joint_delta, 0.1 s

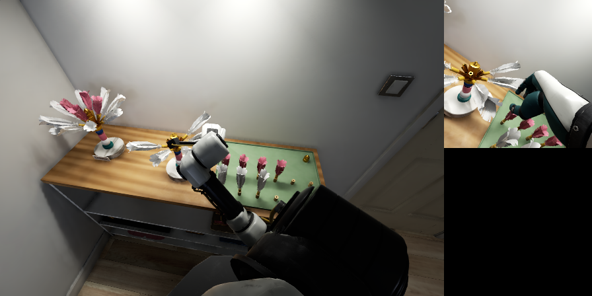R joints 3 12 128 -26 -88 45, 420 -368 1074, 30 -17 -94, 62 -71 33, 14, tips 15 27 125, 15 67 125, 7 43 74, -10 40 66, -21 39 59. Torso joints 448. Base. Head -46 46. Camera 47 -62 1552, 49 -50 -72, -72 -70 0

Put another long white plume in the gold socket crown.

R388491545434540634499t500500500i500500499m500500500r500500500l500500500 B500500500
